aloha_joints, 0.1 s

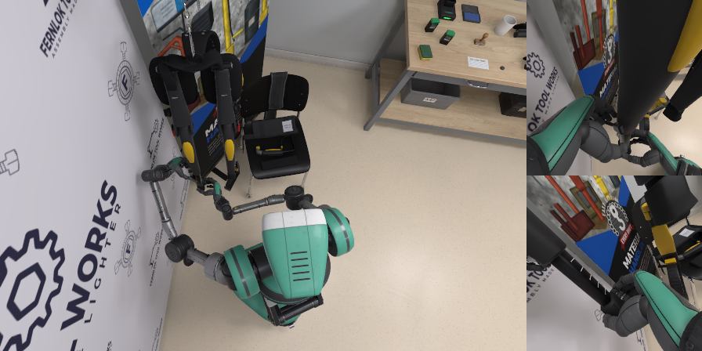R joints 61 -5 -87 79 -17 -75 169, 543 225 846, 61 71 -36, 71 -69 -15, 37, tips 15 22 124, 21 72 125, 4 74 125, -12 74 121, -28 70 109. L joints 61 40 -16 79 81 -96 10, 572 252 997, -33 -49 -81, -92 37 15, 50, tips 15 -14 125, 21 -79 125, 4 -79 125, -12 -80 122, -28 -82 110. Torso joints 209. Base. Camera -19 242 2409, 30 -20 -93, -39 -92 7
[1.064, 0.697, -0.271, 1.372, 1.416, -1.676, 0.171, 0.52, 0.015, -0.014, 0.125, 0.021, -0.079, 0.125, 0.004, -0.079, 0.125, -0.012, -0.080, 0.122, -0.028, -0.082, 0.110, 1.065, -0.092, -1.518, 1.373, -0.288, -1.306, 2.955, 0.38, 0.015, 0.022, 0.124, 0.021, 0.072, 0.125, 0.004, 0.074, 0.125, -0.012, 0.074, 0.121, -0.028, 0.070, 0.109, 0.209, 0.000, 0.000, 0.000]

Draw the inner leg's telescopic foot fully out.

[1.058, 0.696, -0.253, 1.379, 1.438, -1.668, 0.105, 0.52, 0.015, -0.014, 0.125, 0.021, -0.078, 0.125, 0.004, -0.079, 0.125, -0.012, -0.080, 0.122, -0.028, -0.081, 0.109, 1.066, -0.093, -1.519, 1.372, -0.288, -1.307, 2.955, 0.22, 0.016, 0.051, 0.114, 0.020, 0.056, 0.121, 0.004, 0.064, 0.122, -0.012, 0.069, 0.120, -0.028, 0.069, 0.109, 0.208, 0.000, 0.000, 0.000]
